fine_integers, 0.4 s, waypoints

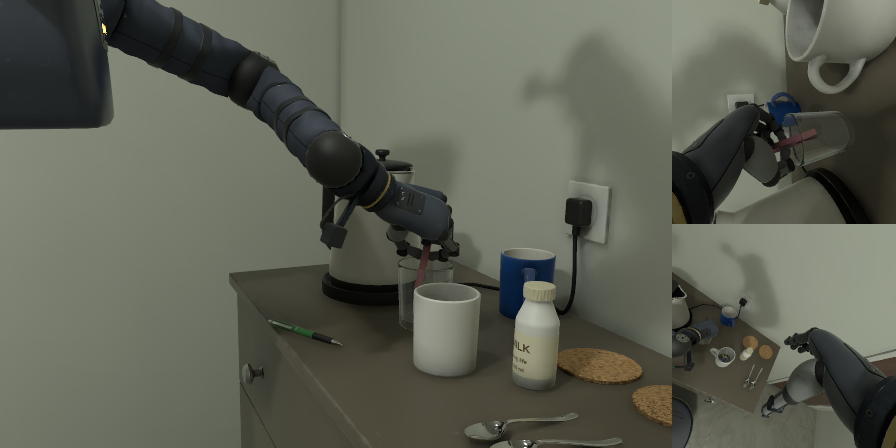R 385 -214 1461, 0 0 -100, 100 0 0, 96, tips 15 -12 123, 21 106 124, 4 106 125, -13 107 122, -28 104 102. L 561 35 1046, 44 53 -72, -77 64 0, 1, tips 17 -33 107, 19 -54 108, 7 -44 67, -10 -42 59, -21 -41 53. Camera 107 -774 1277, 35 92 -19, 93 -35 0
38491,-21445,146106,-22192,-22229,-5,9600,1492,-1202,12307,2112,10563,12424,394,10632,12533,-1256,10667,12163,-2816,10435,10223,56091,3528,104627,-10252,21898,4114,124,1738,-3279,10663,1918,-5385,10775,652,-4422,6652,-983,-4161,5883,-2131,-4056,5350

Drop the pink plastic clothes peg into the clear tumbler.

38488,-21455,146103,-22191,-22230,-6,9600,1492,-1200,12307,2112,10562,12425,393,10631,12533,-1256,10666,12164,-2816,10434,10224,56103,3502,104602,-10246,21904,4101,771,1747,-2764,10673,1905,-5853,10769,652,-4422,6548,-997,-4158,5880,-2108,-4129,5309
